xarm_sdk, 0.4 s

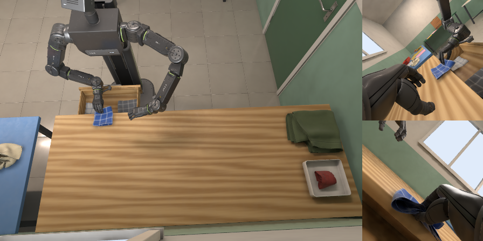R 387 -69 797, 68 6 -73, 73 6 68, 0, tips 12 31 105, 15 44 106, 4 43 107, -11 40 103, -24 40 92. L 477 181 915, 1 -34 -94, -3 94 -35, 44, tips 12 -11 104, 18 -67 105, 3 -68 105, -11 -68 102, -24 -70 91. Base. Camera 1063 432 2217, -38 2 -92, 5 100 0
right.set_servo_cartesian([386.6, -68.8, 796.6, 136.8, 0.0, 95.0])
right.set_gripper_position(0)
right.move_thumb(12.2, 31.1, 105.5)
right.move_index(15.4, 44.1, 105.8)
right.move_middle(3.9, 42.8, 106.6)
right.move_ring(-10.5, 39.6, 102.9)
right.move_little(-23.6, 40.2, 91.9)
left.set_servo_cartesian([476.7, 180.7, 914.9, -159.8, 0.1, -178.2])
left.set_gripper_position(462)
left.move_thumb(12.4, -11.1, 104.4)
left.move_index(17.7, -67.4, 105.2)
left.move_middle(3.2, -67.7, 105.1)
left.move_ring(-10.9, -68.0, 102.5)
left.move_little(-23.6, -69.6, 91.3)
base.move(0.0, 0.0, 0.0)

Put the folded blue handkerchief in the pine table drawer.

right.set_servo_cartesian([344.8, -69.1, 762.1, 147.9, 0.0, 94.0])
right.move_thumb(14.4, 51.5, 97.7)
right.move_index(16.2, 32.1, 100.8)
right.move_middle(3.7, 35.8, 102.3)
right.move_ring(-10.8, 38.6, 102.5)
right.move_little(-23.5, 40.5, 91.9)
left.set_servo_cartesian([476.8, 180.5, 914.9, -159.8, 0.1, -178.2])
left.set_gripper_position(463)
left.move_thumb(13.2, -10.4, 104.7)
left.move_index(17.6, -67.6, 105.2)
left.move_ring(-10.9, -68.2, 102.5)
left.move_little(-23.5, -69.6, 91.2)
base.move(0.2, 0.0, 0.0)
